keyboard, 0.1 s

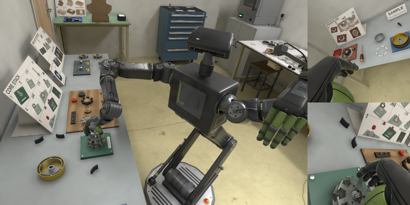R -232 716 732, 0 100 0, -87 0 49, 76, tips 15 1 125, 22 92 126, 4 93 125, -13 87 122, -27 89 109. L 337 336 409, 0 100 0, 76 0 65, 96, tips 15 12 123, 21 -106 124, 4 -106 125, -13 -107 122, -28 -104 102. Base. Camera 774, 4 56 83, 100 -7 0

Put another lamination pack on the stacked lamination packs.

R> d1 f2 w1 j1 x15
